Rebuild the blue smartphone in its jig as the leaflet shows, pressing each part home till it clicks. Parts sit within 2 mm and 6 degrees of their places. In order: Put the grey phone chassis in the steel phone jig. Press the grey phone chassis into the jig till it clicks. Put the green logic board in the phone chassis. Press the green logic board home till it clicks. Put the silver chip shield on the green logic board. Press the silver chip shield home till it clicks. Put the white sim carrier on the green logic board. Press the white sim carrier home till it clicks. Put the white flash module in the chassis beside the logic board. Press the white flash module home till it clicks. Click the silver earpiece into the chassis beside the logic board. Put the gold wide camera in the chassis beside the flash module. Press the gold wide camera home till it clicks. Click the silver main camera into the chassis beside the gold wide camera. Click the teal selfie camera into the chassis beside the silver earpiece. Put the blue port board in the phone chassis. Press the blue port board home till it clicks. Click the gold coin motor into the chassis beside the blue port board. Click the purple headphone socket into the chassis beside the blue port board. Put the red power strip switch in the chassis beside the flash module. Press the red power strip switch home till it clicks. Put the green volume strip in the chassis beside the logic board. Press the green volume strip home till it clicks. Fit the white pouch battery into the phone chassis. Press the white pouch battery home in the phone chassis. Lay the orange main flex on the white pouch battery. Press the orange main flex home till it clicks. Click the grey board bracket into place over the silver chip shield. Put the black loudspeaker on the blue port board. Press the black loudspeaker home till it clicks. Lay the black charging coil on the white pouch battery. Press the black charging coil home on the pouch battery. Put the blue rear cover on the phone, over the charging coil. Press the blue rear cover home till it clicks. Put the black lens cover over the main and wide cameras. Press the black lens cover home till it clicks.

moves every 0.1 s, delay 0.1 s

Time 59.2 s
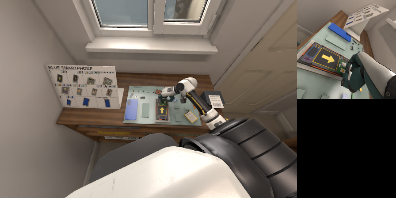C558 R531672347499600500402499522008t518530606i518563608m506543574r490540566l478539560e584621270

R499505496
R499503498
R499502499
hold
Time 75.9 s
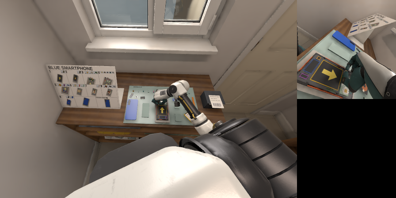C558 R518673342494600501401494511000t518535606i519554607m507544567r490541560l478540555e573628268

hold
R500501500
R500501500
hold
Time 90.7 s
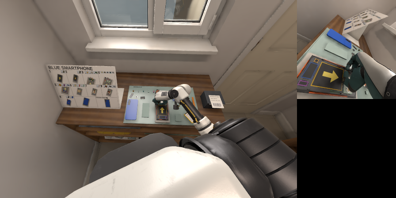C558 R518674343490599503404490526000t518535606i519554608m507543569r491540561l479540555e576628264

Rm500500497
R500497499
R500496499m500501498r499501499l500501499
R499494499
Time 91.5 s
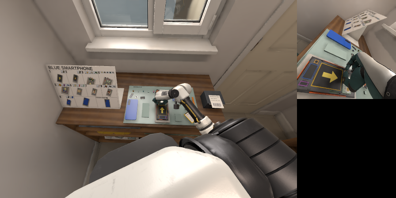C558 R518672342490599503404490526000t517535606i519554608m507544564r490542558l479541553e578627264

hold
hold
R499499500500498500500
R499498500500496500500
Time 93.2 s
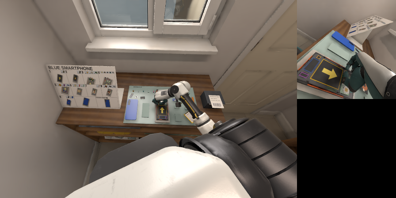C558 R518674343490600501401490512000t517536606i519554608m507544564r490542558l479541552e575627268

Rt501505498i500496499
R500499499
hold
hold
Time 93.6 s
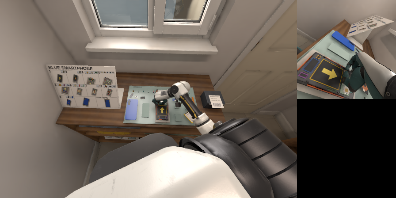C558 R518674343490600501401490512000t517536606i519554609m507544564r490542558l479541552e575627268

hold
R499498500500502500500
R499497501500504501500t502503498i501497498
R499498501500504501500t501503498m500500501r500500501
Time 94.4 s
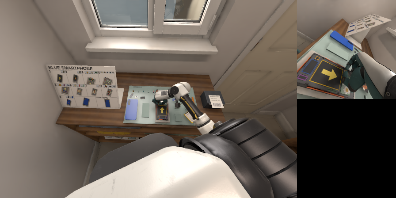C558 R518674343489599501402489516000t518536606i519554608m507544566r490542559l478541553e575627267

hold
R498498500500503499500
R498497501500506499500
R498497501500506499500
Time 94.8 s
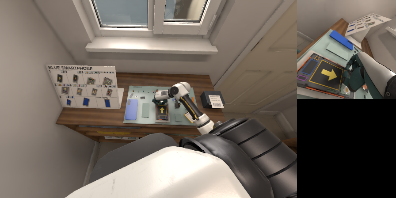C558 R518674343490599502402490519000t518535606i519554608m507544566r490542559l478541553e575628267

R499499500
R499501500
hold
hold
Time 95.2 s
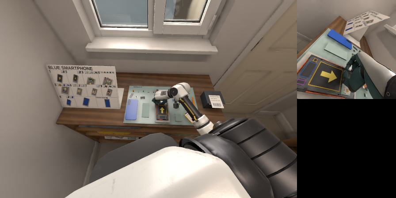C558 R518674344490600502403490522000t518536606i519554608m507544566r490542559l478541553e575628266

hold
Rt500503499i500498499
Rt500501500i500499500
Rt500499500i500501500
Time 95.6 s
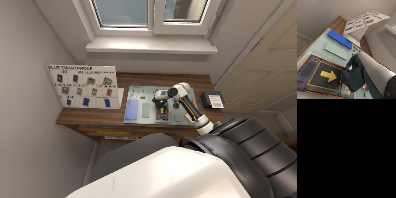C558 R518674344490600502403490522000t518536606i519554608m507544566r490542559l478541553e575628266

Rt500496500i500503500
Ri500504500
Rt500499500i499505500m500499503r500500502l500500502
Rm500499505r500498503
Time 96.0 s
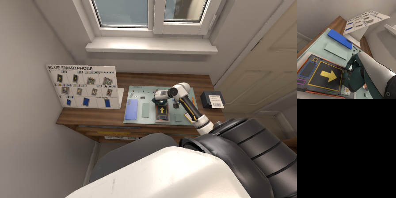C558 R518674344490600502403490522004t518532606i519558608m507544567r490542560l478541554e575628266

R501499499m500500506r500498504
R502498499r500498503l500500502
R502496499r500500502
R499494499i500500499m500500502r500500502
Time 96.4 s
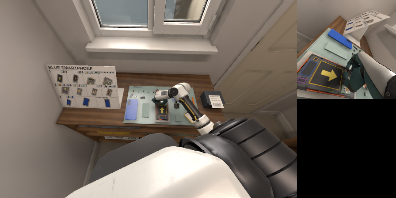C558 R519674343491600502403490522004t518533606i518560608m507544573r490540564l478541556e576627266

R495494501l500500502
R492495504r500500502
R491497505l501498502
R493498504
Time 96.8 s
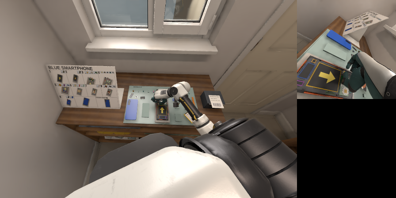C558 R516672345490600502403490522003t518533606i518560608m507544574r490540566l478540559e573628267

R496499502l500499501
Rl500500501
hold
hold
R501496499500502498500t500499500i500501500
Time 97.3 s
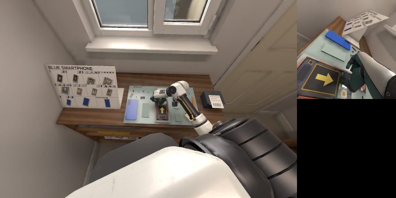C558 R516672345490600502403490522003t518533606i518560608m507544574r490540566l479539560e572629267

R503494499499503496500
R505495499499504494500
R506497500499504494500
R504499500499503495500
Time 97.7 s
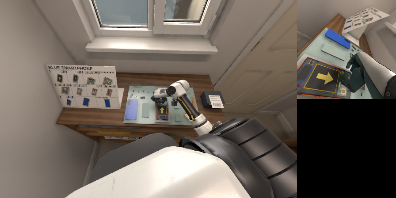C558 R518671345497600501404496526005t518533606i518561608m507544574r490540566l479539560e572629267

R502500499
hold
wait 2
R499501498
R499503496500501500500
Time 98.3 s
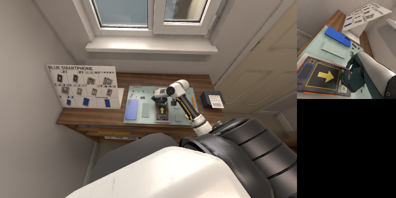C558 R519672345499600500404499528005t518533606i518561608m507544574r490540566l479539560e571630267

R498505495
R498505496
R499504498
R500502499
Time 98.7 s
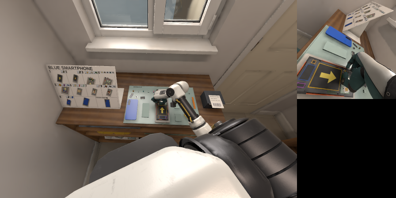C558 R518674344499600500404499528005t518533606i518561608m507544574r490540566l479539560e570630265

hold
R499499500
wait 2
Rt499505500i500495500
hold
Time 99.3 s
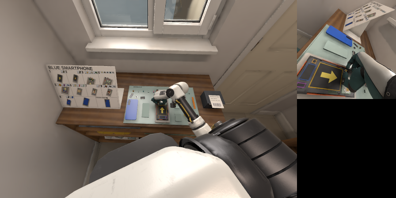C558 R518674344499600500404499528005t518533606i518561608m507544574r490540566l479539560e570630265

Rt500504500
Ri500495500
hold
Rt500497500i500499500
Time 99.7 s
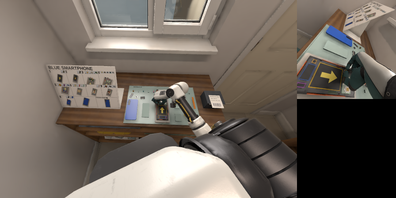C558 R518674344499600500404499528000t518537606i519556608m507544574r490540566l479539560e570630265

Rt500501498i500499498m500500499r500501498l500500498
Rm500500497r500500497
Rt500503499i500497499r500500497l501500497
Rm500500497r500500497
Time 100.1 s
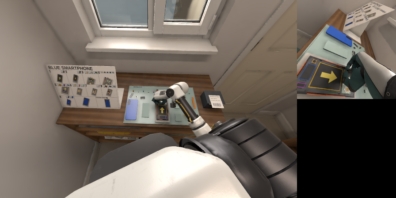C558 R518674344499600500404499528000t518536605i519555607m507544572r490540564l478539558e570630265

Rm500500497r500500497l501500498
Rm500500497r500501498l500501498
Rm500500497r500501498
Rl500501499
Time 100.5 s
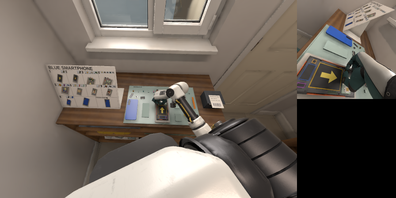C558 R518674344499600500404499528000t518536606i519554608m507544568r490541561l479540555e570630265

hold
R499498499
R499496499
R499495499
R499494500
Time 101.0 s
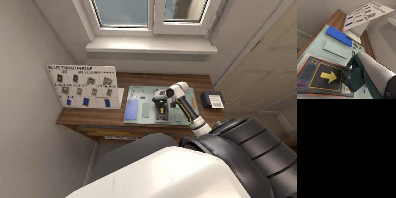C558 R518673343499600500404499528000t518536606i519554608m507544567r490541560l479540555e570630265

R499495500
R499496500
hold
hold
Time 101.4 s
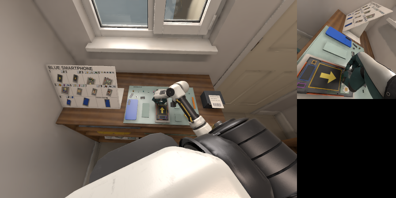C558 R518672343499600500404499528000t518536606i519554608m507544567r490541560l479540555e571630265

hold
R499499500500495499500
R499500500500489499500
R498501500500487500500
R499502500499489500500
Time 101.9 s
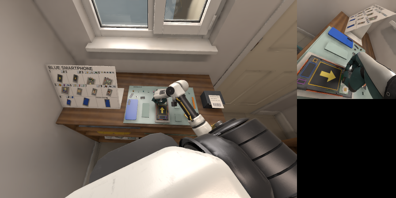C558 R518673344499600500402499518000t518536606i519554608m507544567r490541560l479540555e570630268

R499502500499493500500
R499502500
R499501499
R499500499
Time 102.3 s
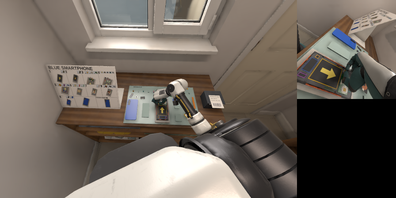C558 R518674344499600499401499512000t518536606i519554608m507544567r490541560l479540555e569630269

hold
hold
Rt500501499i500499499
Rt499500500i500499500
Rt500498500i500502500
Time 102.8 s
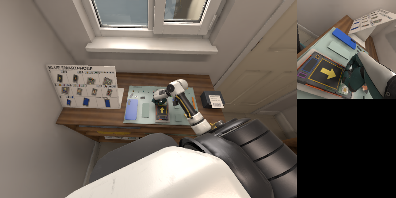C558 R518674343499600499401499512000t517536606i519554608m507544567r490541560l479540555e569630269

Rt500496501i499504500
Rt500497500i499506500m500500501r500500501
Rt500499500m500499503r500500502l500500502
Rt500501500m499500505r500499503
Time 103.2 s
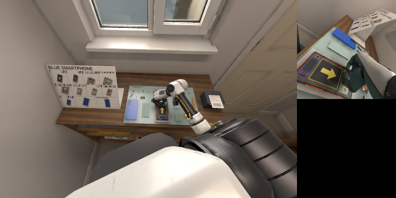C558 R518674343499600499401499512004t517533606i518559608m507544568r491541561l479540555e569630269

Rm499500505r500499503
R500499500m500500502r500499503l500500502
R501499500m500500502
R502497499
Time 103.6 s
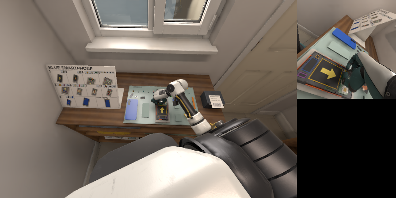C558 R518674344499600499401499512003t517534607i518560608m506543572r491540565l479540558e569630269

R501495499m500500502r499501501l500499502
R502494499
R505495499500500499500l500499501
R507496498
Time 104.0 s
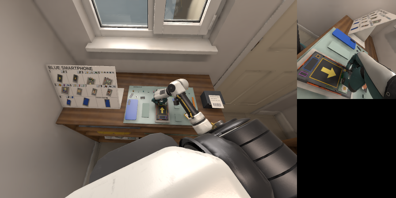C558 R520673343500600499401500512003t517534607i518560608m506543574r490540566l478539560e571629270

R506498498
R504499498
R502499499
hold
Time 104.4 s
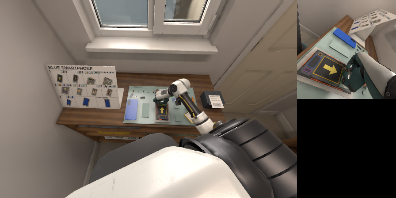C558 R522673343500600499401500512003t517534607i518560608m506543574r490540566l478539560e574628269

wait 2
R499501498
R499503497501500500500
R499504497
R499502499
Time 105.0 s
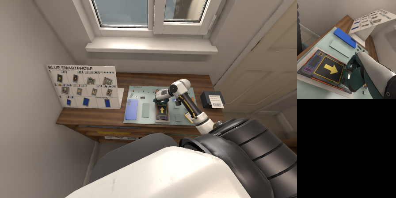C558 R522674342500600500401500512003t517534607i518560608m506543574r490540566l478539560e574628268

R500502499
hold
R500501499
R500501499
